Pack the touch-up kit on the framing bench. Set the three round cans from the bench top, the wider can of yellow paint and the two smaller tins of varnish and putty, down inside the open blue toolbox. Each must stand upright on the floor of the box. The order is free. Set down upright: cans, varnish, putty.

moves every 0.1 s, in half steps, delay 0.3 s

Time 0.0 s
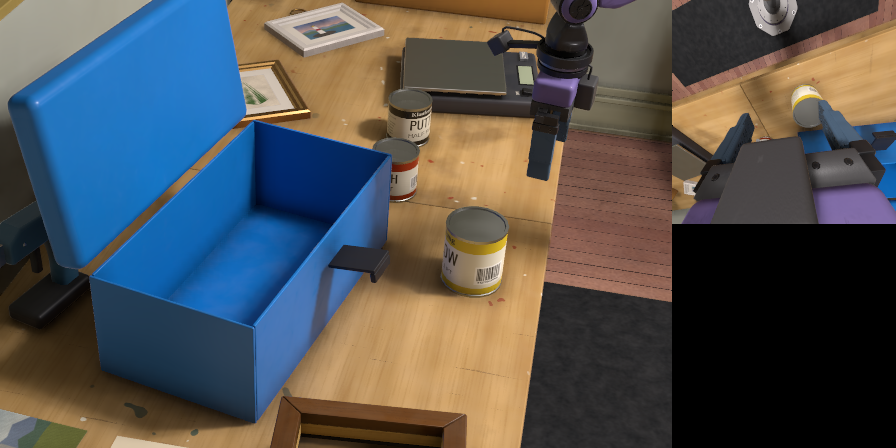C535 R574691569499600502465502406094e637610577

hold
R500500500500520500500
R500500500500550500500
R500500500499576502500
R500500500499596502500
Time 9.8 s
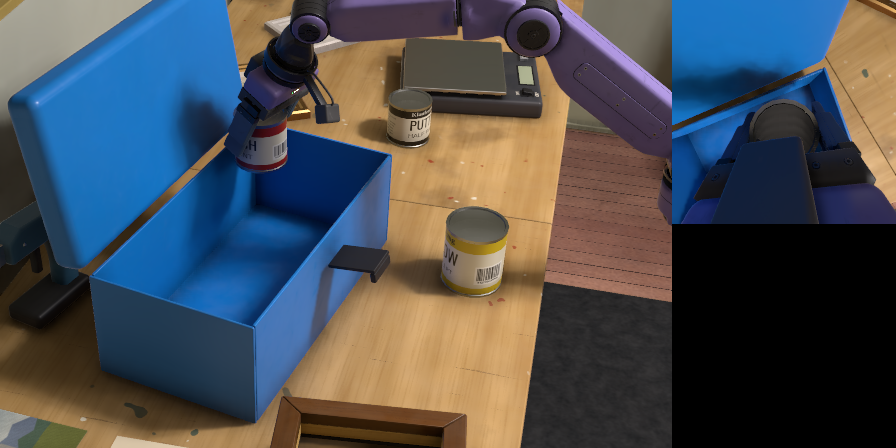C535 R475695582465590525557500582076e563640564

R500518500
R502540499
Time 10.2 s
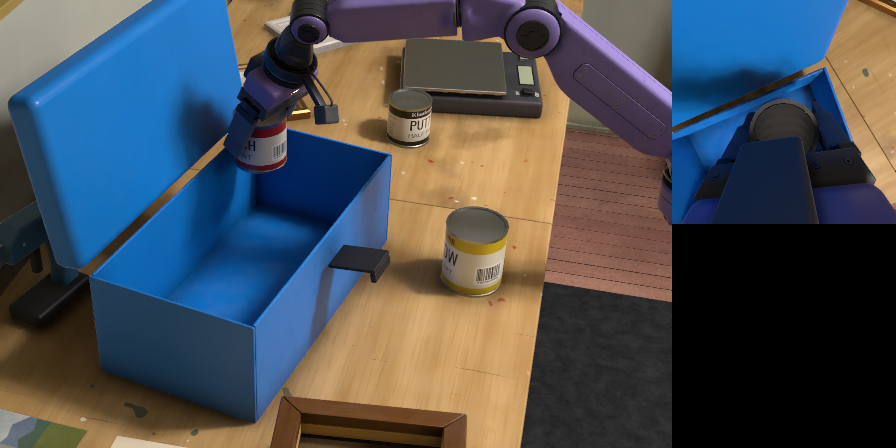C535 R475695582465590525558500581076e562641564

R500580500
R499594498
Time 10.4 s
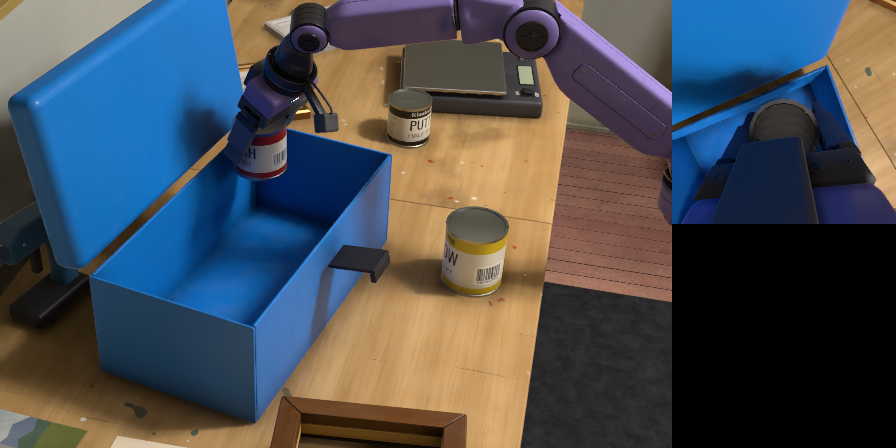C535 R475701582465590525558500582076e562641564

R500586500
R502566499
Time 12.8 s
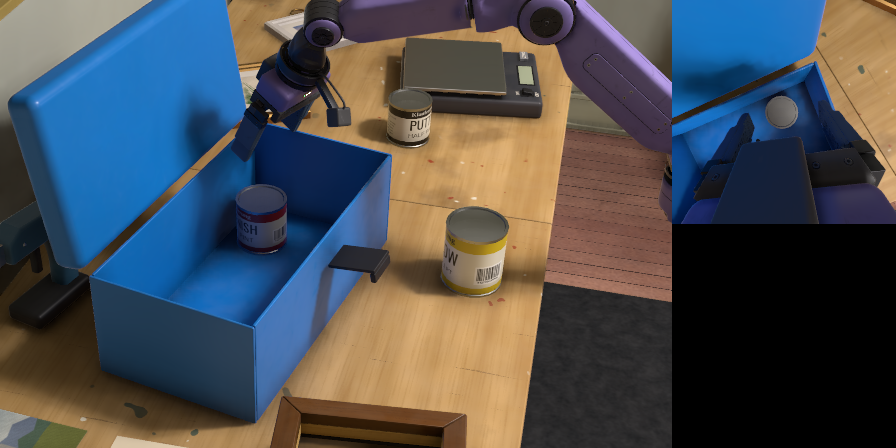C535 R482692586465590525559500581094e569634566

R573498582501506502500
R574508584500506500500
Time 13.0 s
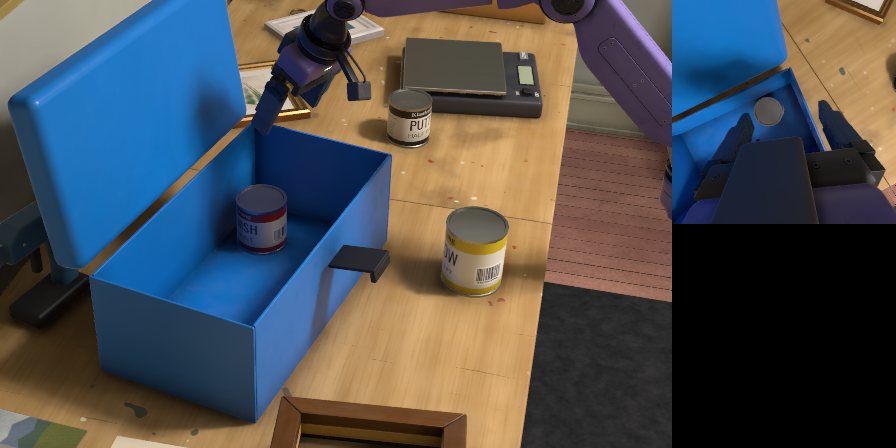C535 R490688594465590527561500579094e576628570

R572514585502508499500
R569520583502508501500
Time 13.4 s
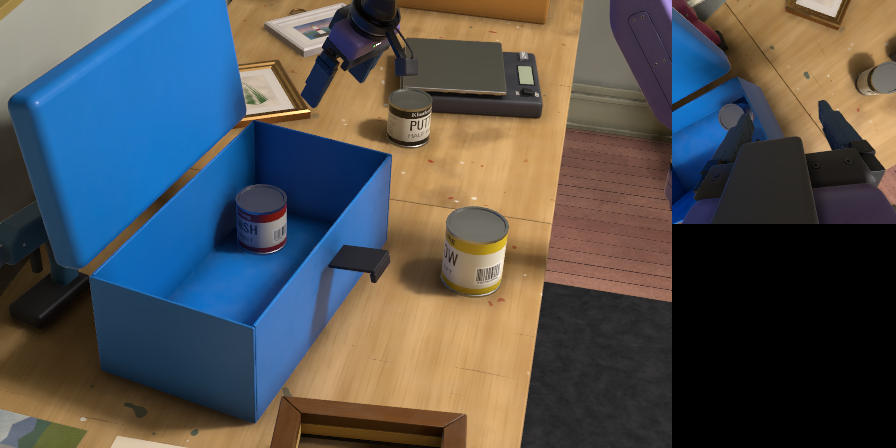C535 R506690613465589529565500576094e588622578

R564530585500506500500
R562536586502506501500
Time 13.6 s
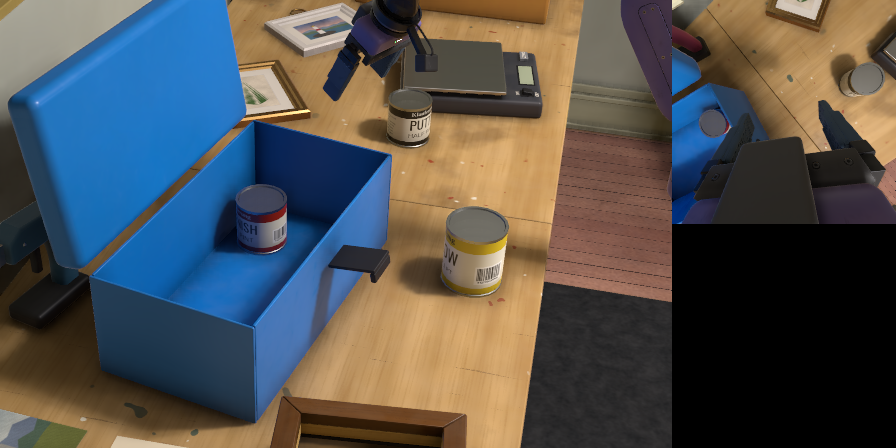C535 R513692622465588531567500575094e593620582

R558538587502508501500
R552544587501508502500
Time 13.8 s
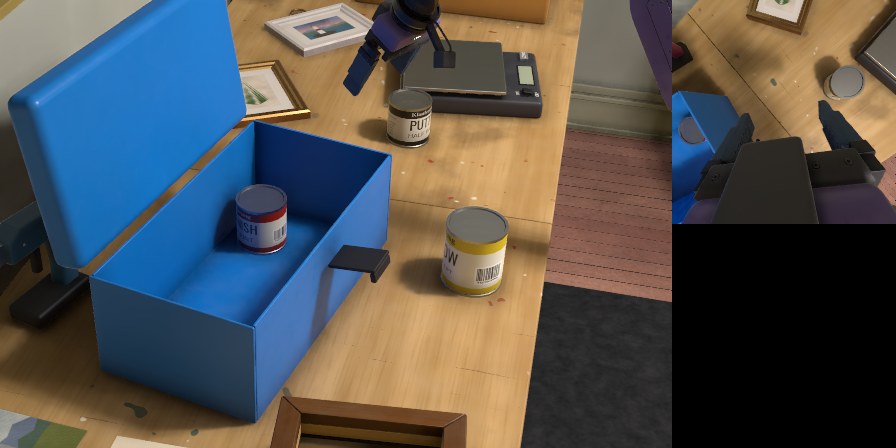C535 R521696632466588532568500573094e597620587

R545550585500506500500
R529552573
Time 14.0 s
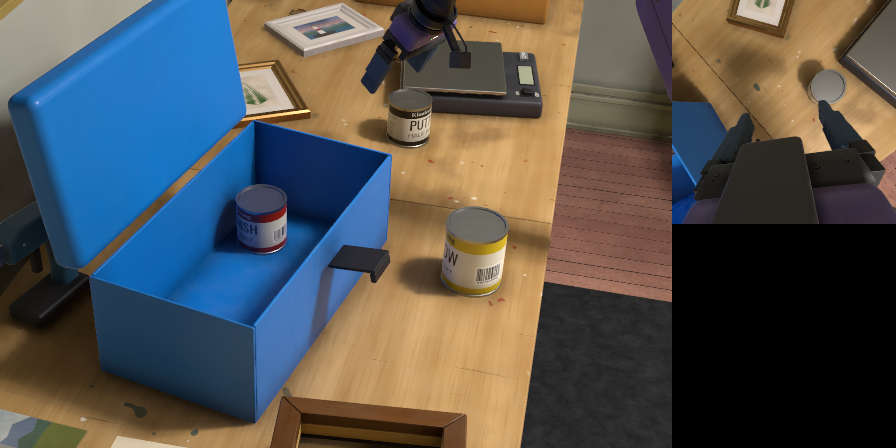C535 R527700641466588534570500571094e599621592

R512548559
R500538540
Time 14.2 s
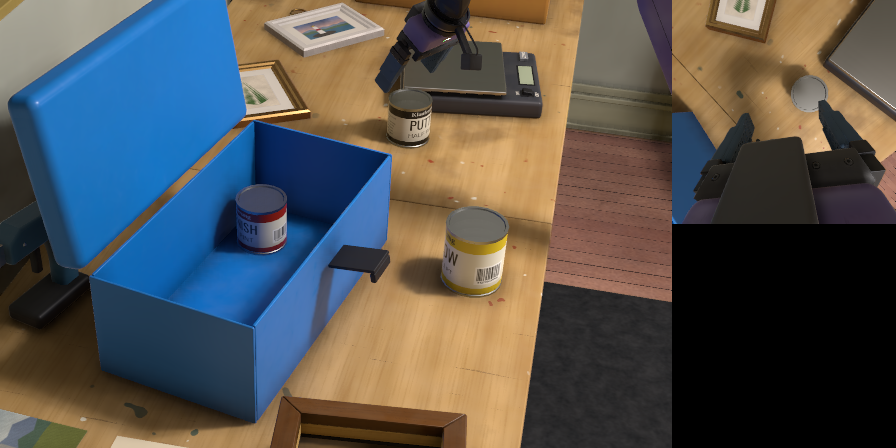C535 R532705651467588534572500570094e600623598

R494526521
R494512508
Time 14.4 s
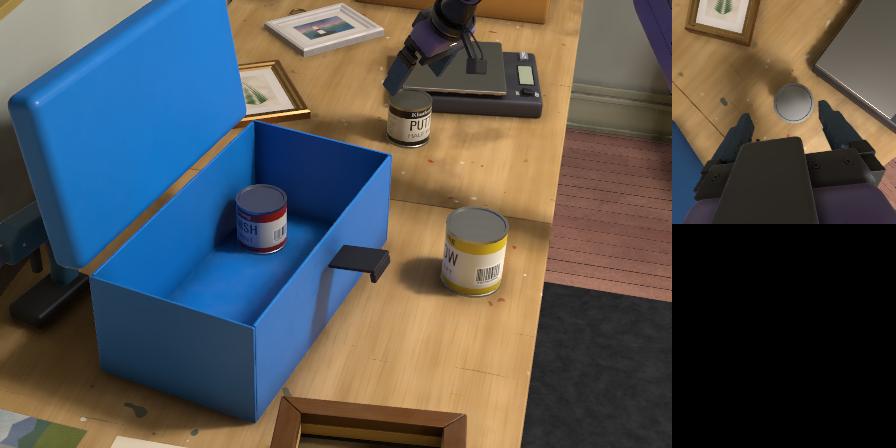C535 R534711658467588534572500569094e598626603

hold
hold
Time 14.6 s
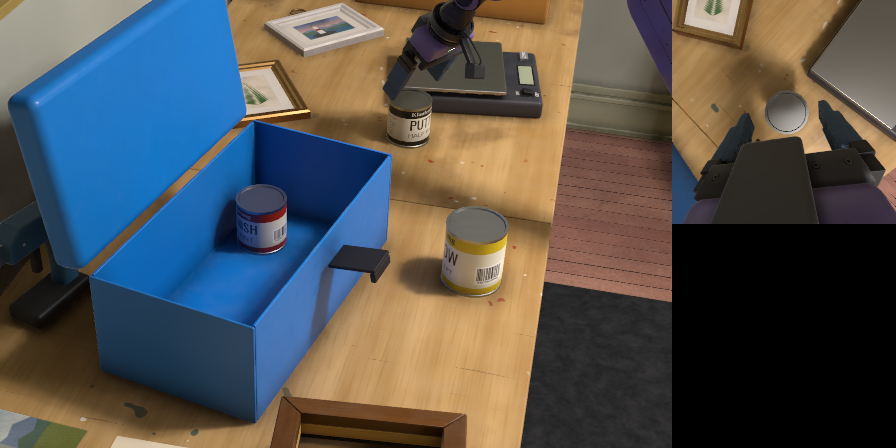C535 R533714660467588534572500569094e597628605

hold
hold
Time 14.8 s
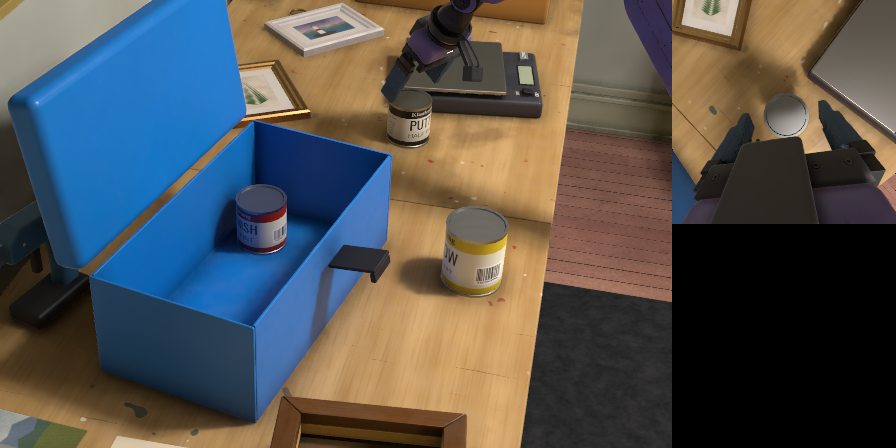C535 R533714661467588534572500569094e597629605

R498516501501502502500
R497532503
R497538505
R495538506
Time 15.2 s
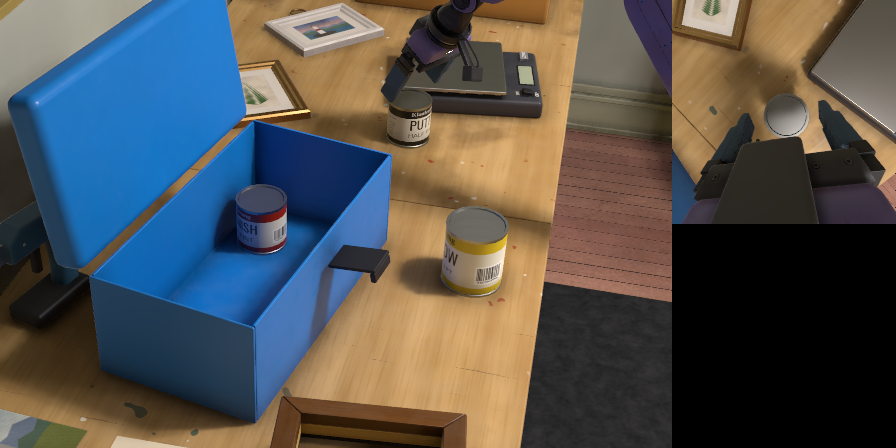C535 R533716661467588535573500569094e596629606

R497532503
R497524503
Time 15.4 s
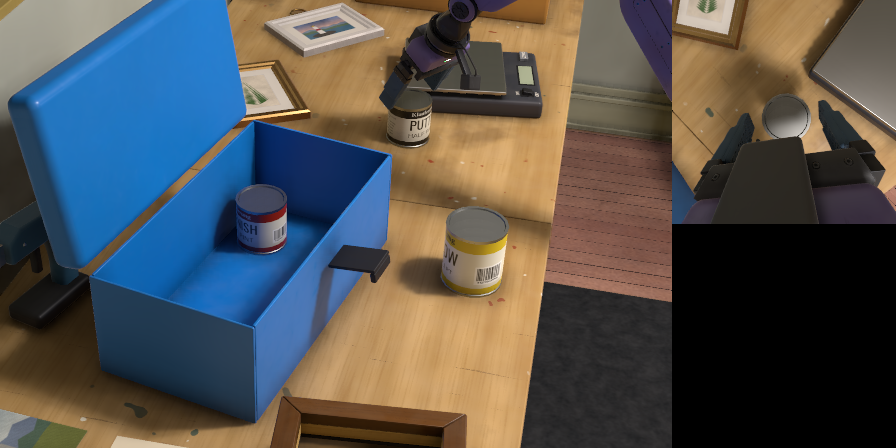C535 R532720661467588535573500569094e594631607

R497522503
R497522503
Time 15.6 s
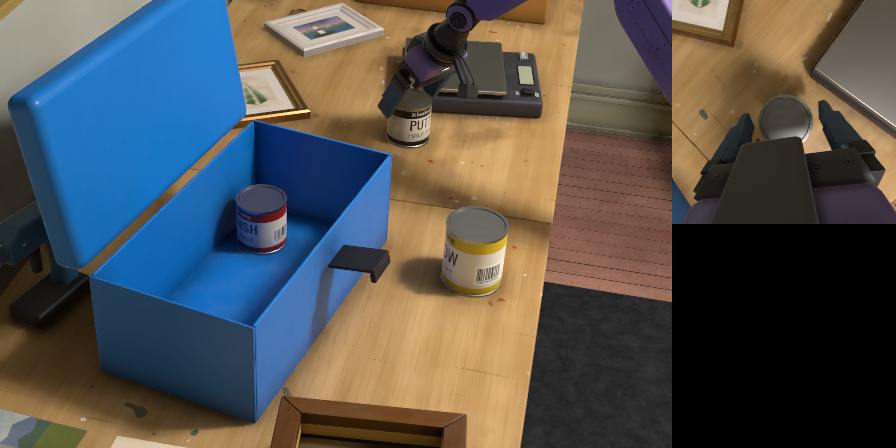C535 R532724662467588535573500569094e593633608

R499522502
R499520502
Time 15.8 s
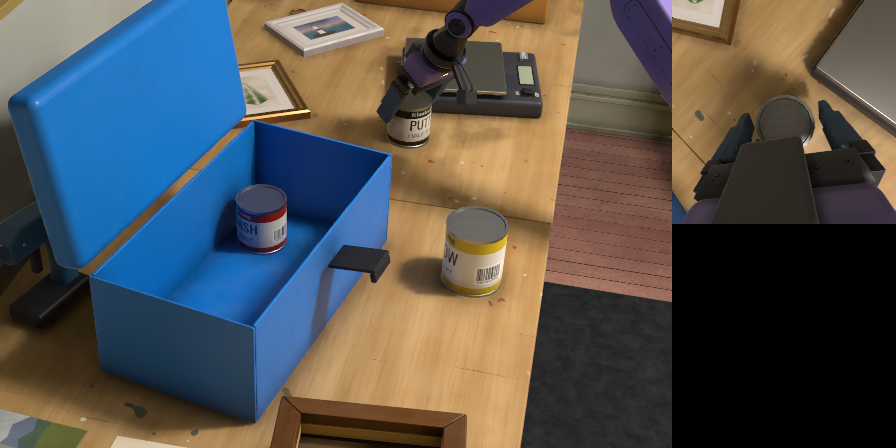C535 R531726662467588535573500569094e592634609

hold
R500502500
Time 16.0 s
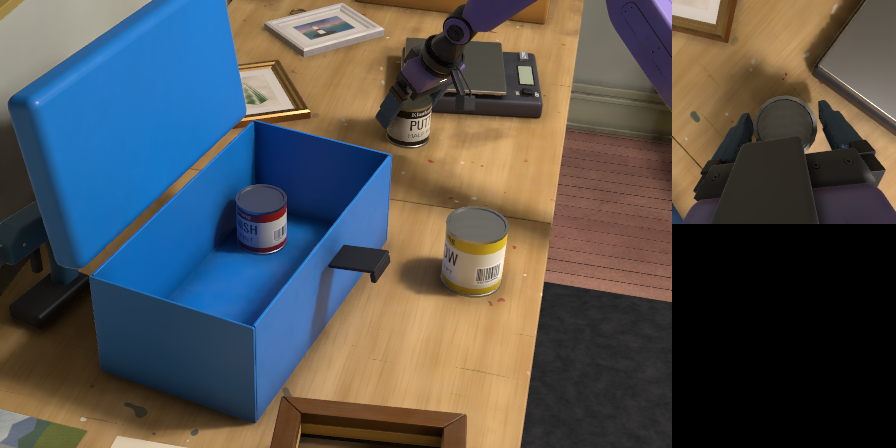C535 R531729662467588535573500569094e591636610

R500500500
R500500500500500500460
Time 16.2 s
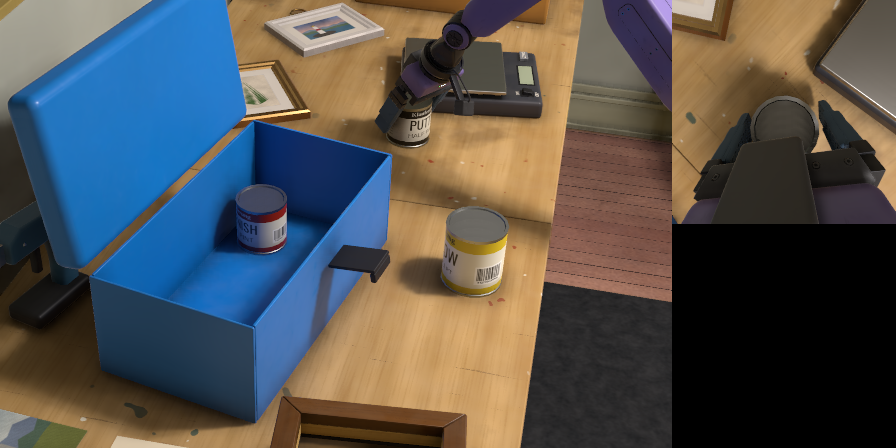C535 R531730662467588535573500569094e590637610

R500500500500500500460
R500500500500500500460
hold
R500500500500500500460
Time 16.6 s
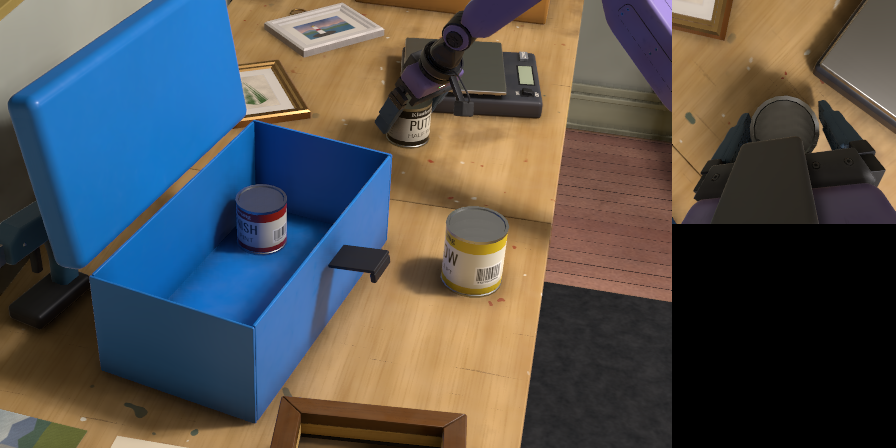C535 R531730662467588535573500569094e590636610

R500500500500498500490
R500500500500498500490
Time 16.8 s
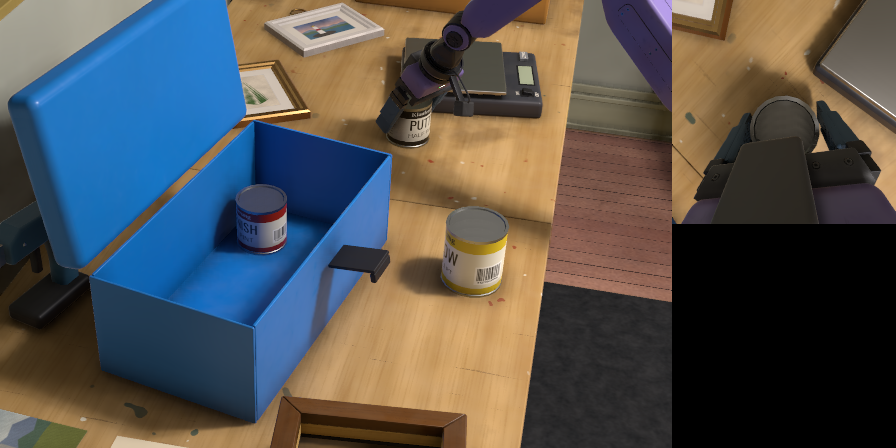C535 R531730662467588535573500569076e590637610

R500500500501500498490
hold
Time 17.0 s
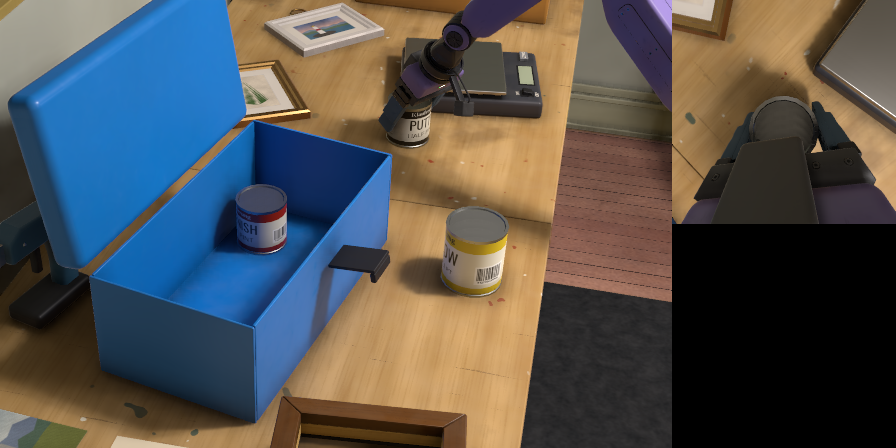C535 R531730662466587535572501569076e590637610

R500500500500500500500
hold
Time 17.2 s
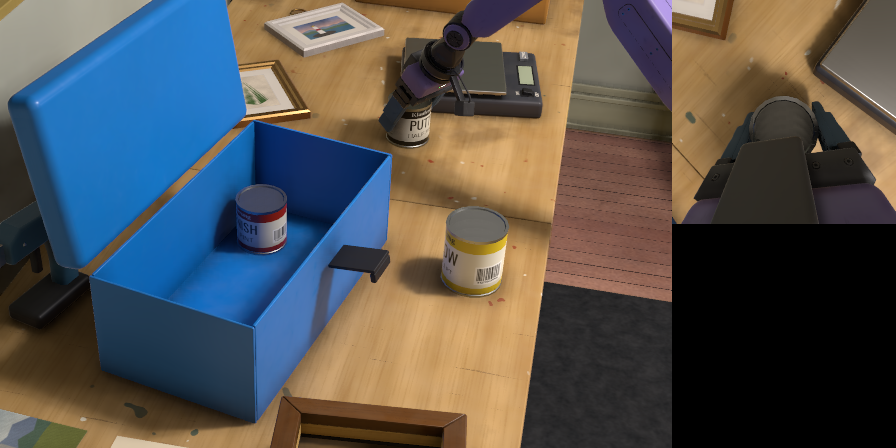C535 R531730662467588535572500569076e590637610

hold
hold
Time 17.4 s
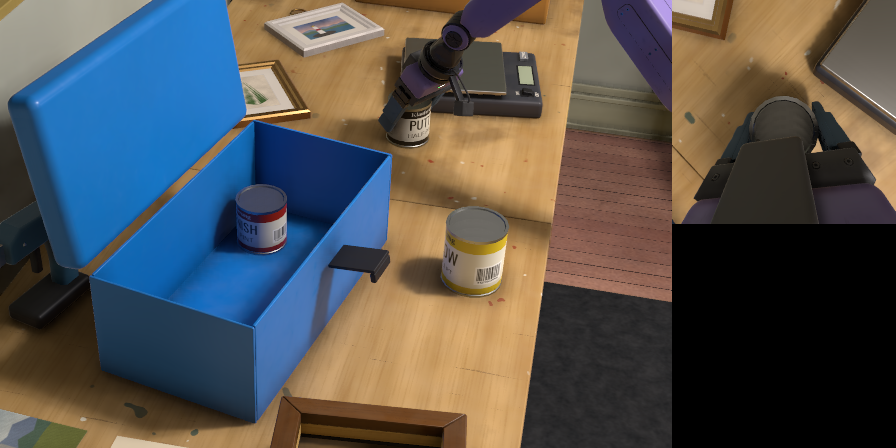C535 R531730662466588535572500569076e590637610

R501480496
R501454489
R497426476500496500500
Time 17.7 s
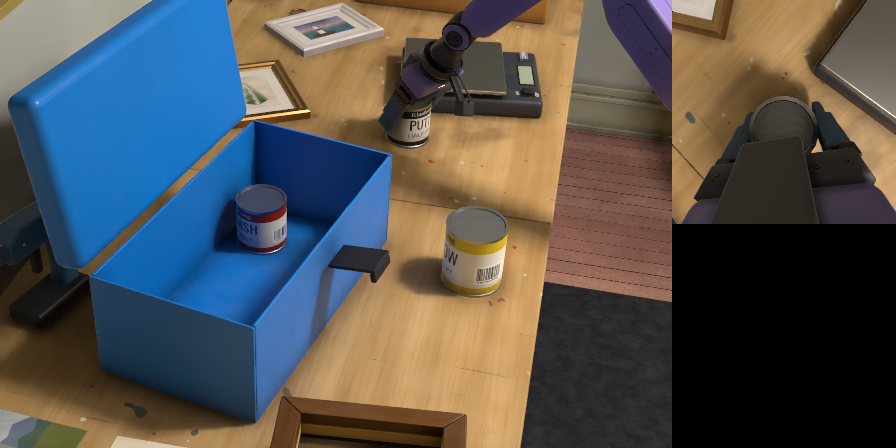C535 R531730662466588535572500569076e590637610

R493406458500488500500
R489404443500480500500
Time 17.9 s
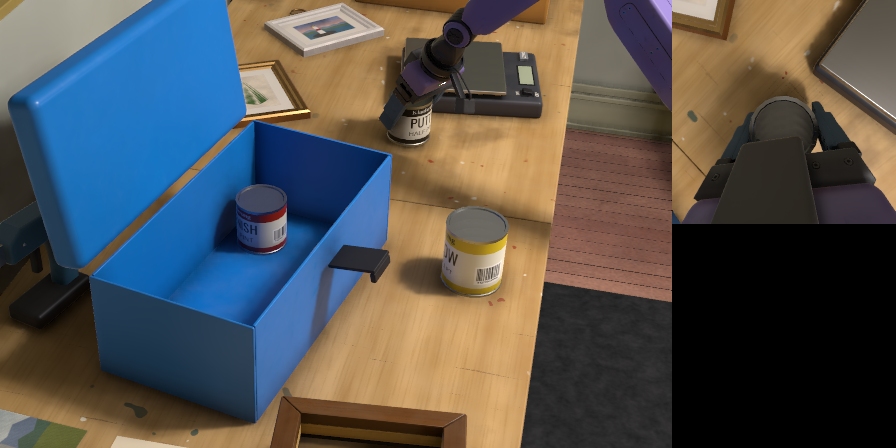C535 R531726661467588535572500569076e592634608

R481412432500472500500
R474422422500466500500
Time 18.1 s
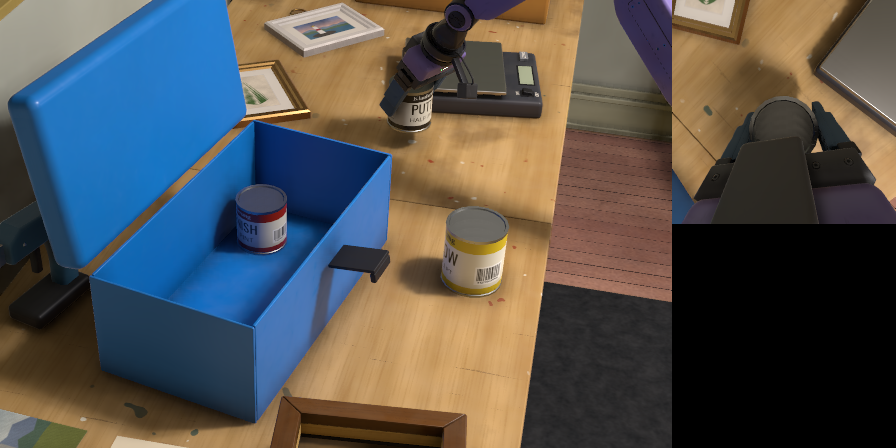C535 R531716657465588533569500572076e595628604

R470432415500464500500
R466440410500462500500
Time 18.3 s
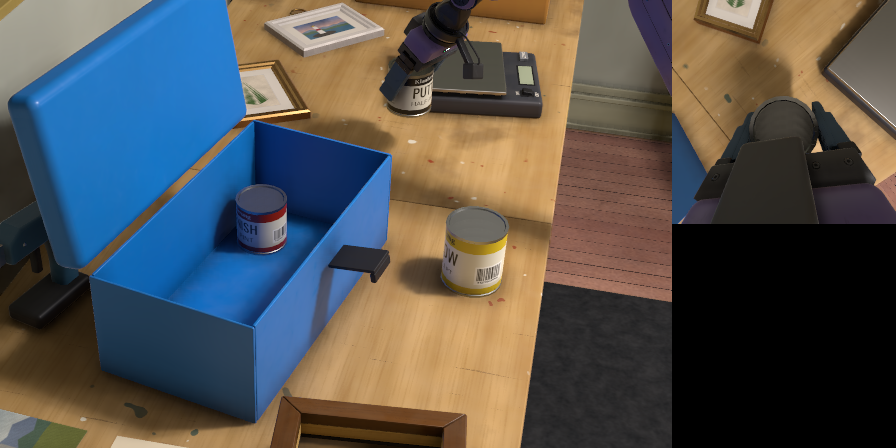C535 R529706649462588530562500579076e599624599

R463446407500462500500e515488473
R458454404500462500500
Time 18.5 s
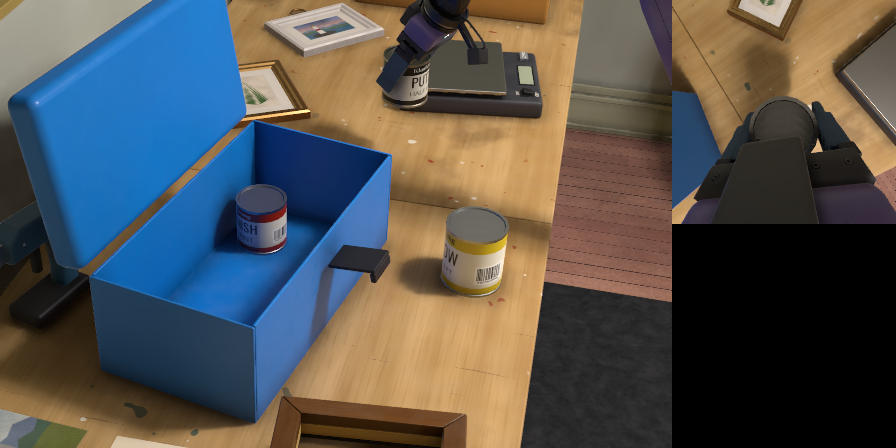C535 R526698640459588524550500587076e602621595

R458462402498462501500
R453470399499462502500
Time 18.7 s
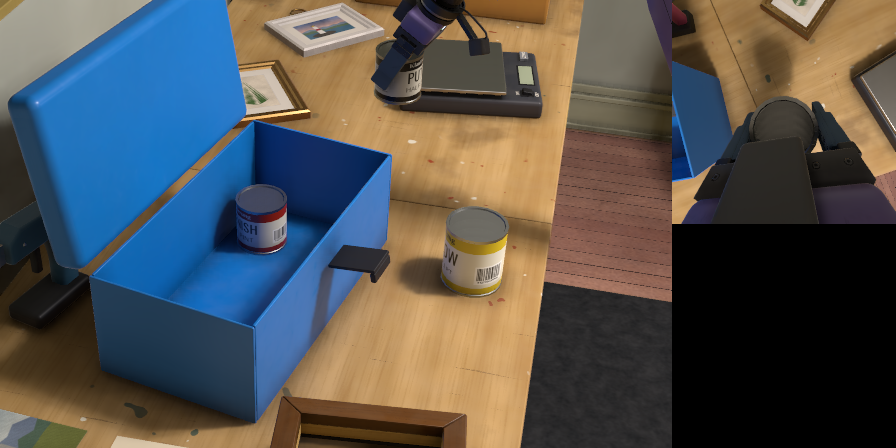C535 R521692630456588518537499593076e604619591

R451476402501462502500
R450484398500462500500
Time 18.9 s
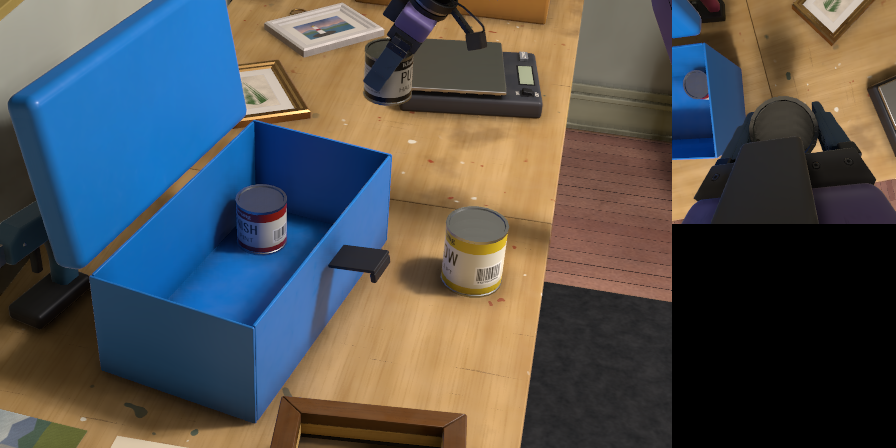C535 R517688619454588511523500597076e603619588

R448490399500462500500
R447496401500462500500
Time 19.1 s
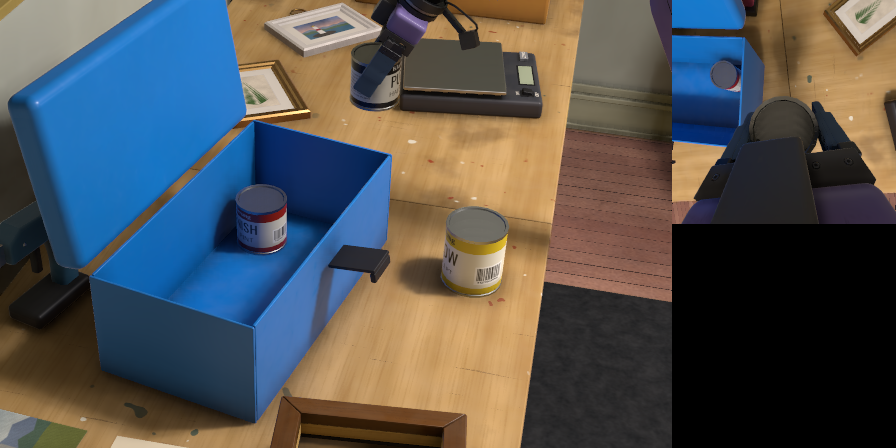C535 R511686608452588504508500600076e601619585

R447500401500462500500
R445506402500464500500
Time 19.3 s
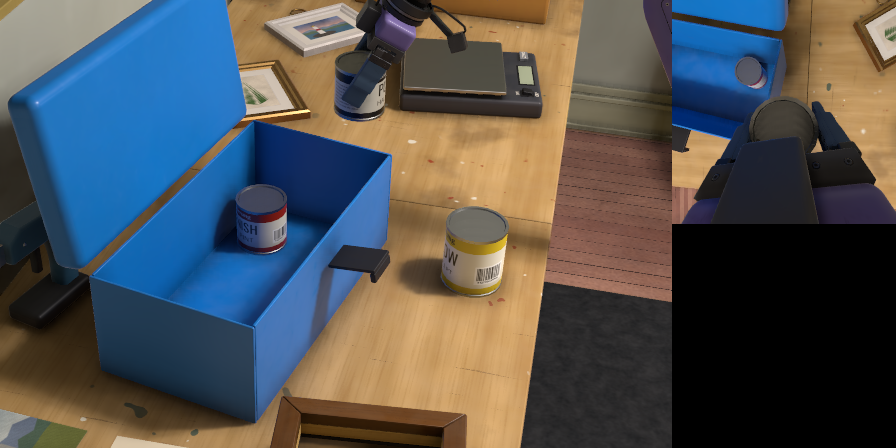C535 R505685596452588497493500600076e597620582

R444510404500464500500
R446514406498462501500
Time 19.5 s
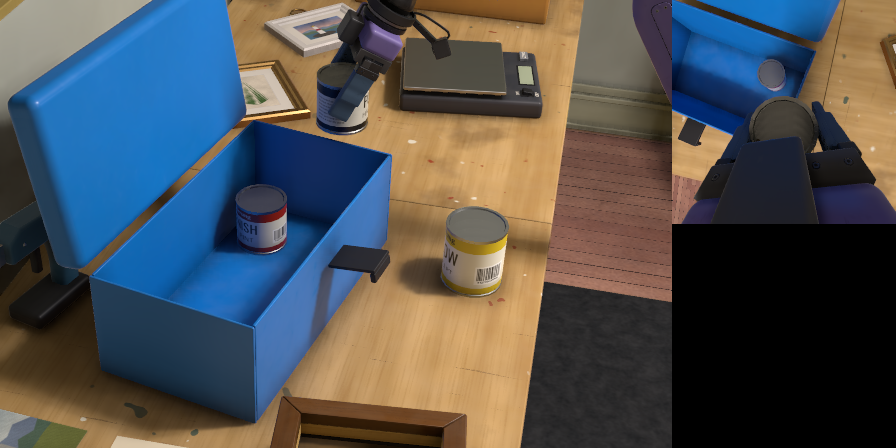C535 R499685585453588490479500598076e591622580

R447518408498462501500
R447524408501462502500
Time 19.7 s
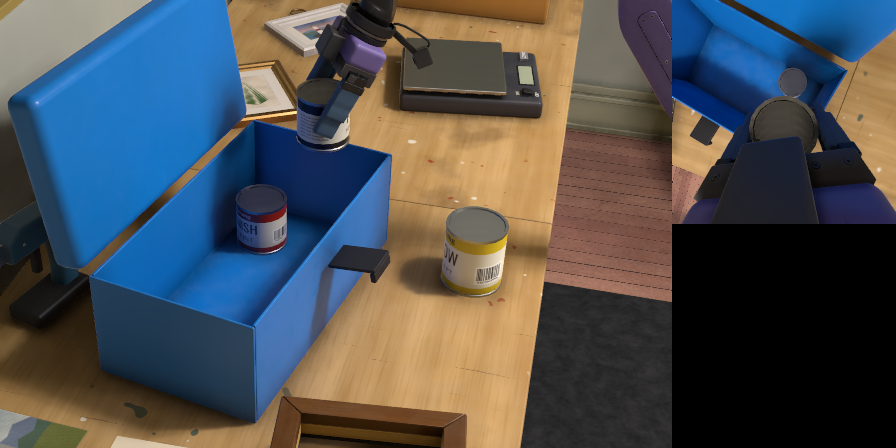C535 R493686574455588483465500594076e585626576

R449528407501464502500
R454530405500464500500
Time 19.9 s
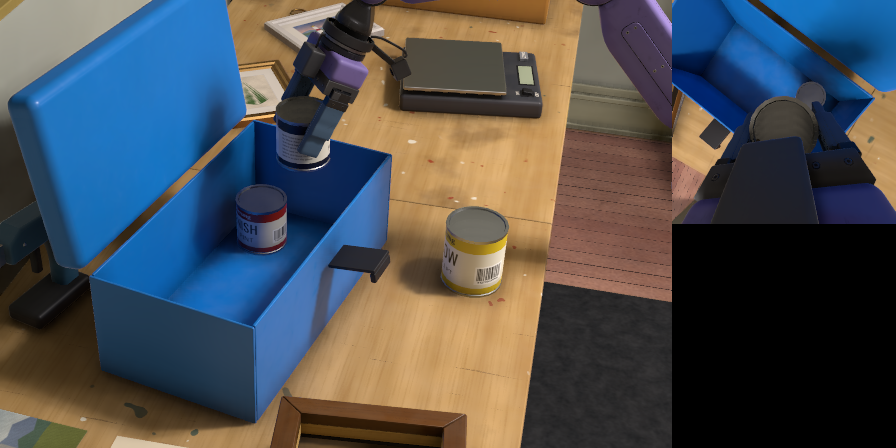C535 R487688564459588476451501587076e578630573

R459536406500468500500
R466544410498474501500
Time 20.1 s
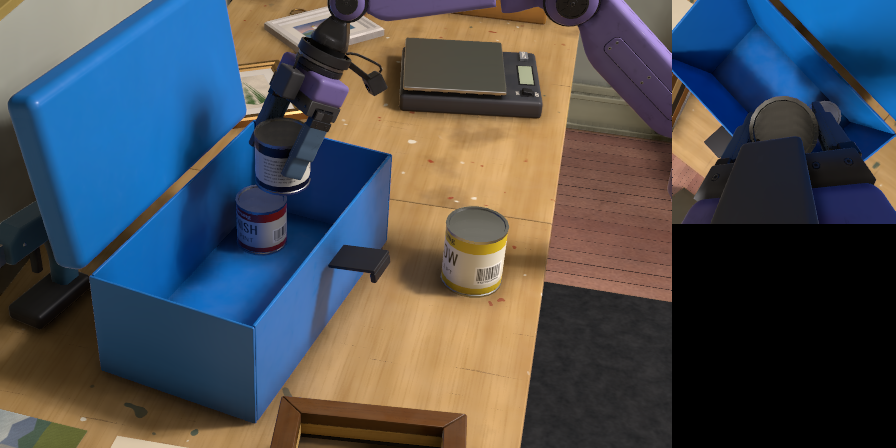C535 R481692553462588471439500579076e570636569

R472550416498482501500
R481544439501490502500e474544468
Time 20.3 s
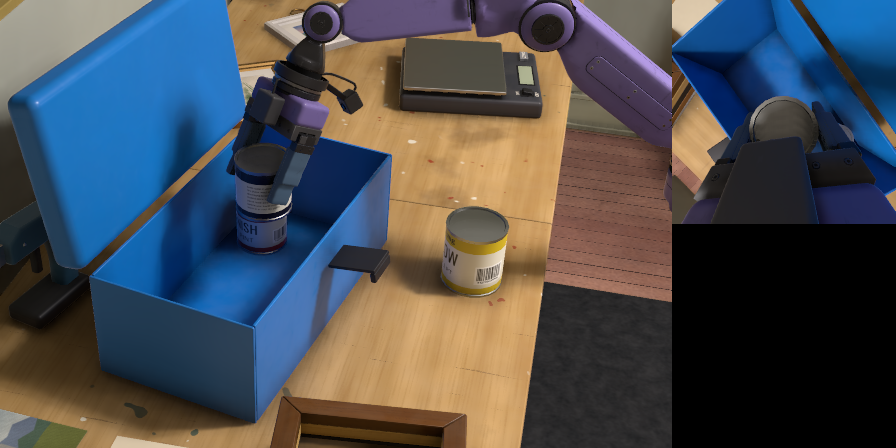C535 R477696543466588466429500571076e563643563

R489532464
R494516487
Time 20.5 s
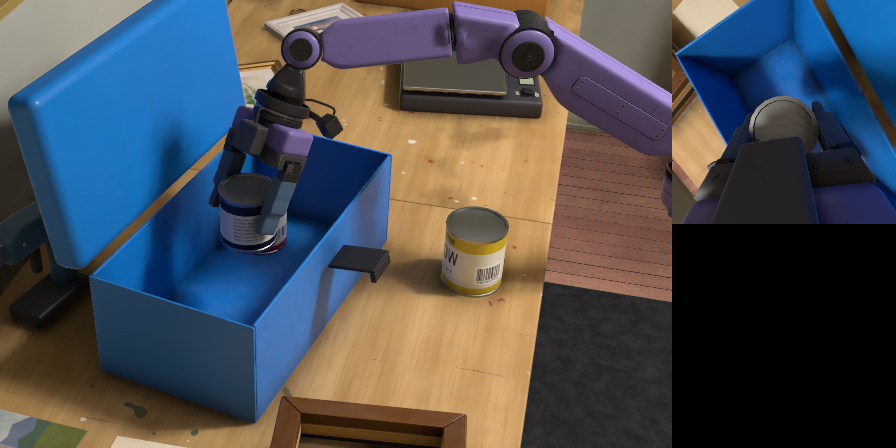C535 R473702533469588463424501565076e558649558

hold
hold
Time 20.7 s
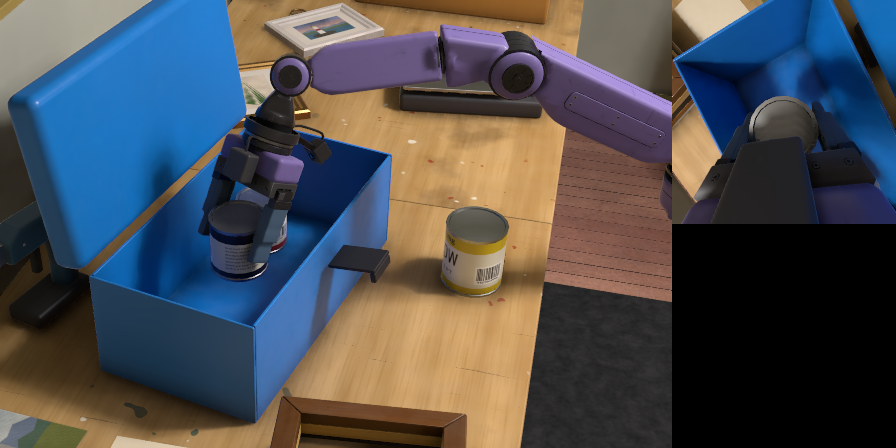C535 R472706529469588463423500564076e557653556

hold
hold
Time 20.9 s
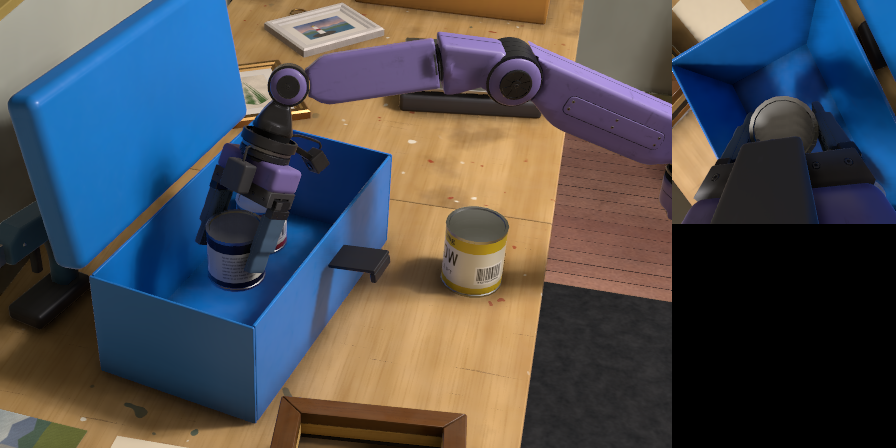C535 R472707528469588463423500564076e556653556

R500498500
R500508500
R502530499
R502548499
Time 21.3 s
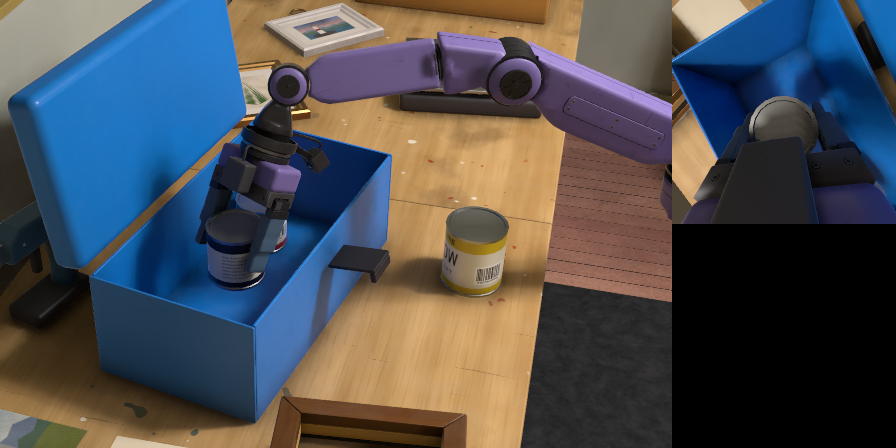C535 R472707528469588463423500564076e557653556

R500554500
R500558500
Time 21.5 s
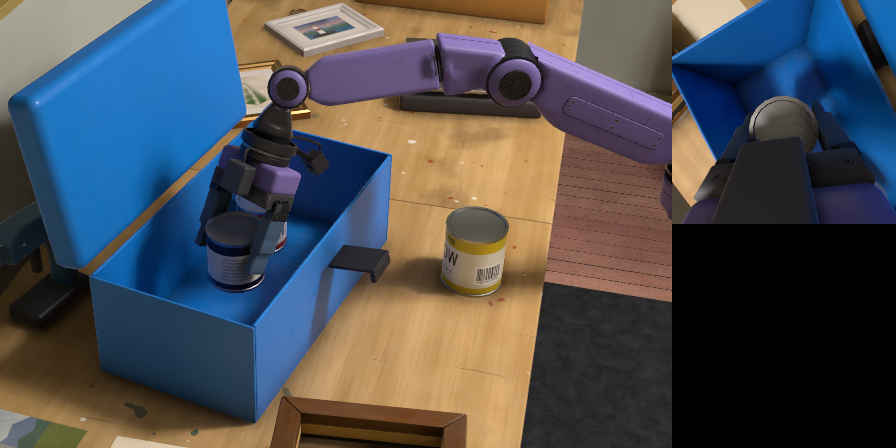C535 R472710528469588463423500564076e556654556

R501562502
R501554502
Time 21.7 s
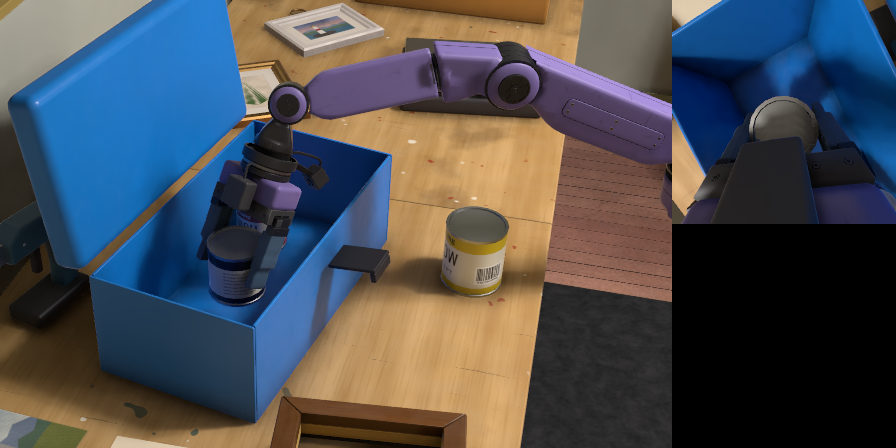C535 R472716528469588463423500564076e556656556

R502536499
R502520499
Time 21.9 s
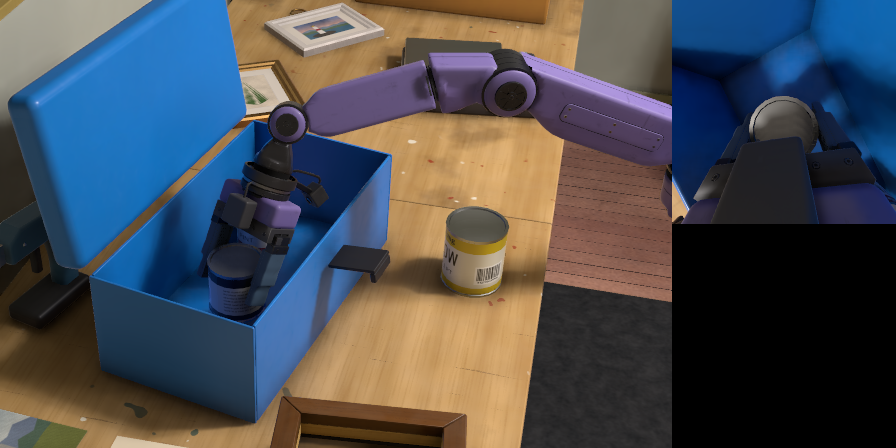C535 R472723528469588463423500564076e555659556

R500510500
R500506500500500500518
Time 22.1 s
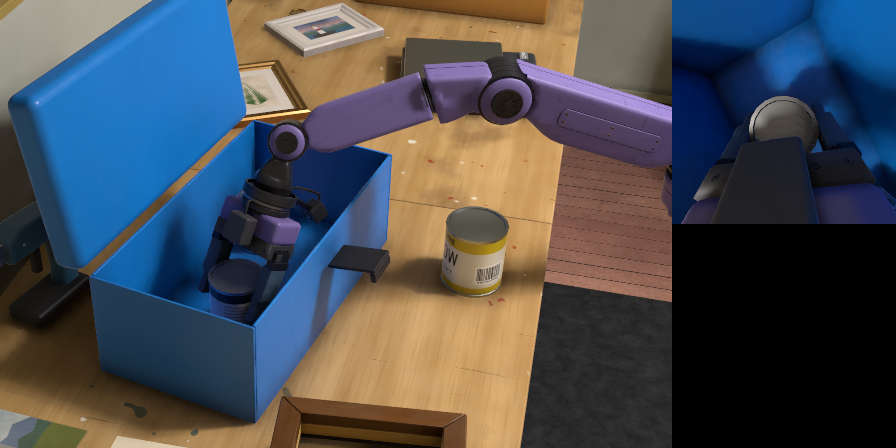C535 R472728528469588463423500564076e554661556

hold
hold
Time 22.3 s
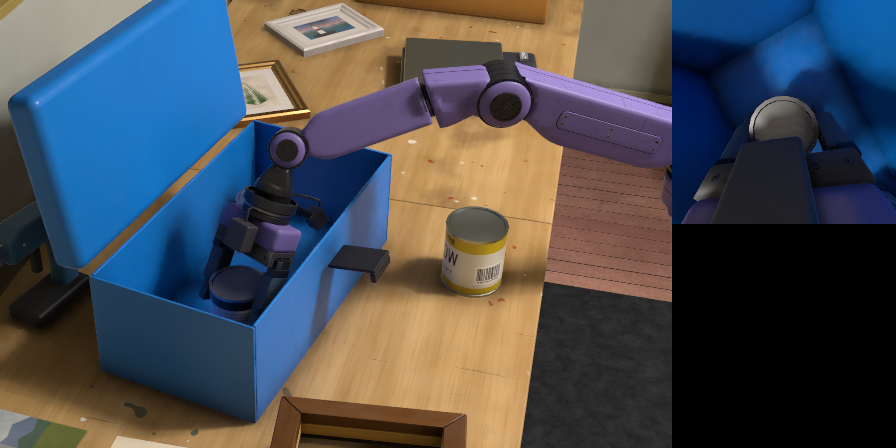C535 R472729528469588463423500564076e554661556

hold
hold
hold
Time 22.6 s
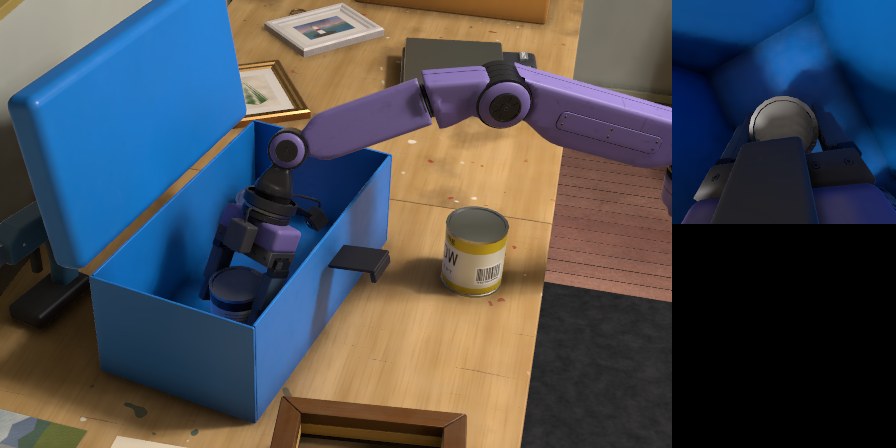C535 R472729528469587463423500564076e554661556

hold
hold
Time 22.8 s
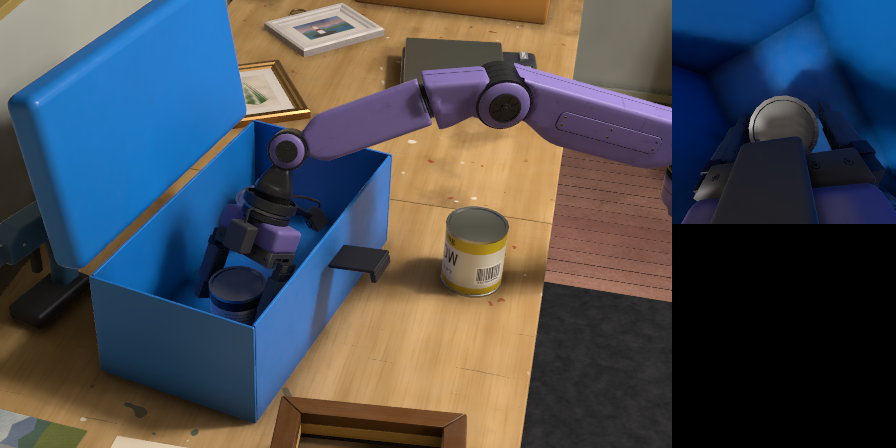C535 R472729528469588463423500564094e554661556

R504484505
R507464510
R513436517
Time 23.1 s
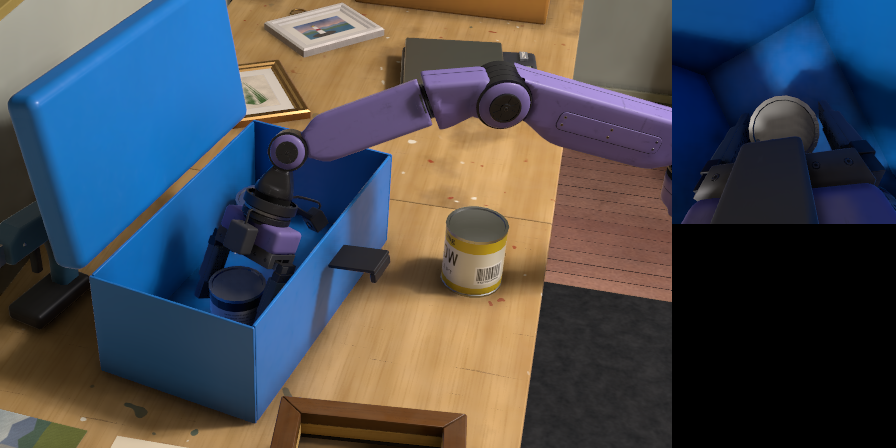C535 R472730528469588463423500564094e554661556

R519414521
R523404527
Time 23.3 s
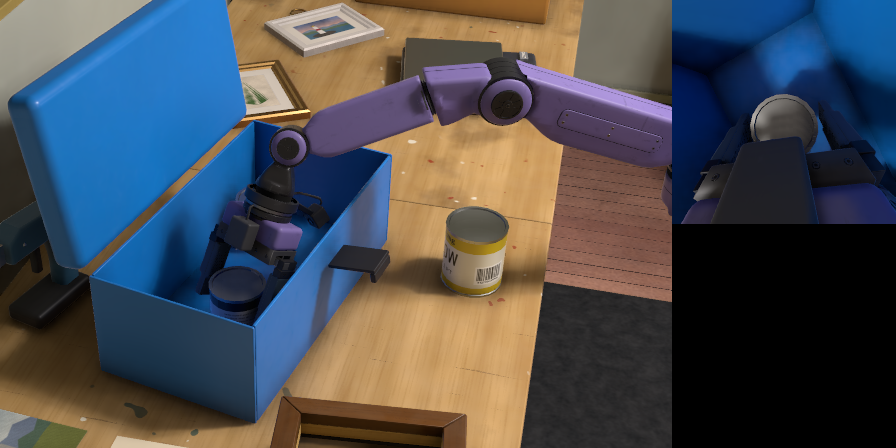C535 R473726529469588463423500564094e555659557

R525404526
R535410533
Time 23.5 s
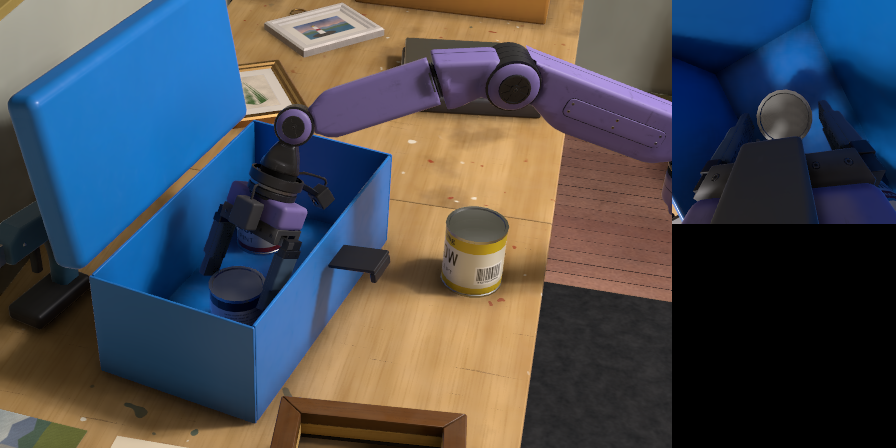C535 R475716532469588463423500564094e558652559

R547420538
R565436541501506498500
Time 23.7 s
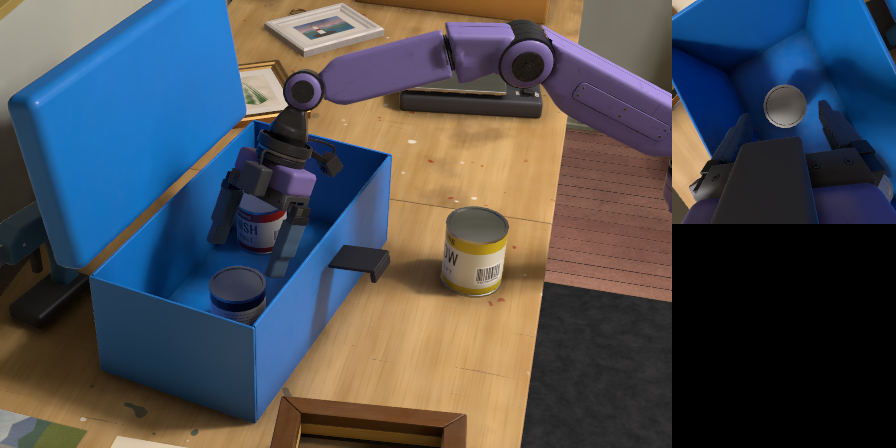C535 R478705535469588463423500564094e562646561

R579454541501514496500
R589474538503522495500e590438527
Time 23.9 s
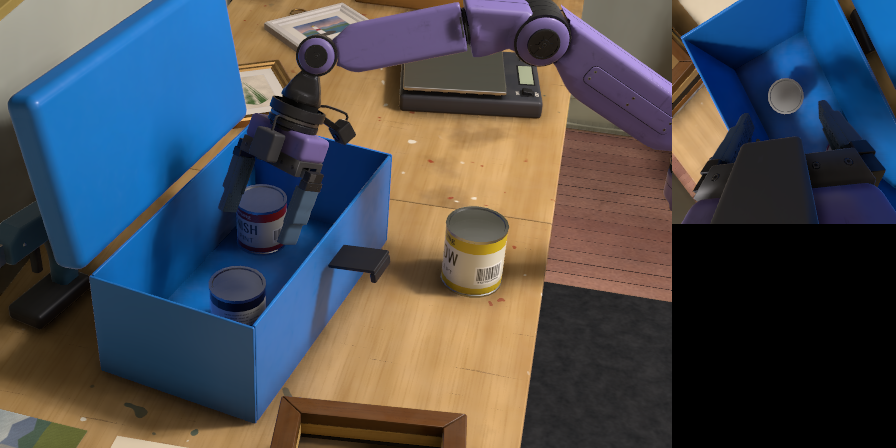C535 R483696539469588463423500564094e568639564

R595492536505526494500
R598506533505528494500
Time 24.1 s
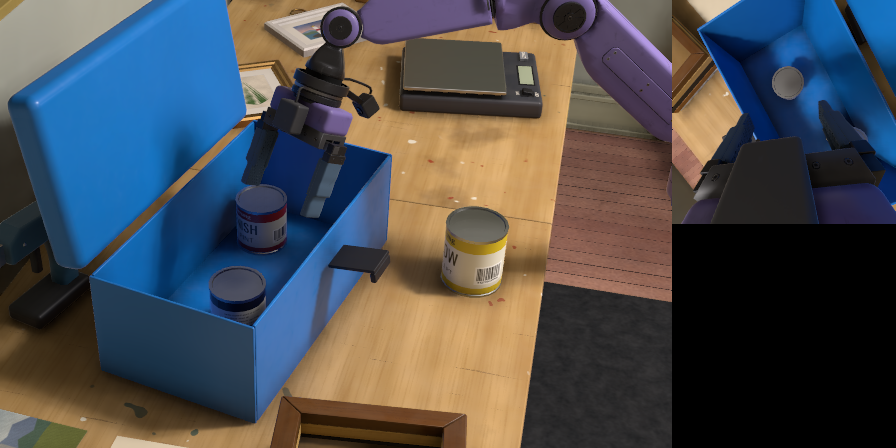C535 R492691543468588465427501568094e577631567

R599516528502528493500
R598522527502526493500
